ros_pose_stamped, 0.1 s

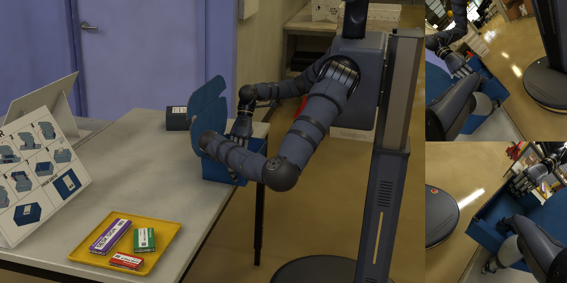R 400 -51 783, 2 -11 -99, -6 99 -11, 94, tips 15 -8 124, 21 102 125, 4 101 126, -13 102 122, -28 101 104. L 368 185 788, -4 -14 -99, 27 95 -15, 8, tips 16 -46 122, 21 -70 124, 4 -67 123, -12 -67 121, -28 -70 110. Base. Camera -48 1661 1572, 30 -87 -39, -95 -32 1
right_pose: {position: {x: 0.3998, y: -0.0514, z: 0.7834}, orientation: {x: -0.033, y: 0.998, z: -0.053, w: 0.008}}
right_gripper: {position: 0.0942}
right_thumb: {thumb_x: 0.0148, thumb_y: -0.0078, thumb_z: 0.1241}
right_index: {index_x: 0.0207, index_y: 0.1016, index_z: 0.1250}
right_middle: {middle_x: 0.0039, middle_y: 0.1014, middle_z: 0.1258}
right_ring: {ring_x: -0.0128, ring_y: 0.1022, ring_z: 0.1218}
right_little: {little_x: -0.0278, little_y: 0.1006, little_z: 0.1044}
left_pose: {position: {x: 0.3678, y: 0.1852, z: 0.7884}, orientation: {x: -0.140, y: -0.987, z: 0.074, w: 0.011}}
left_gripper: {position: 0.0075}
left_thumb: {thumb_x: 0.0160, thumb_y: -0.0458, thumb_z: 0.1224}
left_index: {index_x: 0.0210, index_y: -0.0699, index_z: 0.1244}
left_middle: {middle_x: 0.0043, middle_y: -0.0667, middle_z: 0.1234}
left_ring: {ring_x: -0.0125, ring_y: -0.0670, ring_z: 0.1211}
left_little: {little_x: -0.0279, little_y: -0.0704, little_z: 0.1096}
base: {forward: 0.0000, left: 0.0000, turn_left: 0.000}

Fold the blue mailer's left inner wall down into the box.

right_pose: {position: {x: 0.3987, y: -0.0548, z: 0.7707}, orientation: {x: -0.033, y: 0.997, z: -0.077, w: 0.001}}
right_gripper: {position: 0.0959}
right_thumb: {thumb_x: 0.0146, thumb_y: -0.0082, thumb_z: 0.1241}
right_index: {index_x: 0.0207, index_y: 0.1024, index_z: 0.1252}
right_middle: {middle_x: 0.0022, middle_y: 0.1114, middle_z: 0.1263}
right_ring: {ring_x: -0.0128, ring_y: 0.1022, ring_z: 0.1215}
right_little: {little_x: -0.0280, little_y: 0.1020, little_z: 0.1040}
left_pose: {position: {x: 0.3682, y: 0.1817, z: 0.7889}, orientation: {x: -0.139, y: -0.988, z: 0.074, w: 0.012}}
left_gripper: {position: 0.0000}
left_thumb: {thumb_x: 0.0165, thumb_y: -0.0593, thumb_z: 0.1164}
left_index: {index_x: 0.0210, index_y: -0.0644, index_z: 0.1234}
left_middle: {middle_x: 0.0044, middle_y: -0.0648, middle_z: 0.1229}
left_ring: {ring_x: -0.0125, ring_y: -0.0664, ring_z: 0.1211}
left_little: {little_x: -0.0278, little_y: -0.0702, little_z: 0.1096}
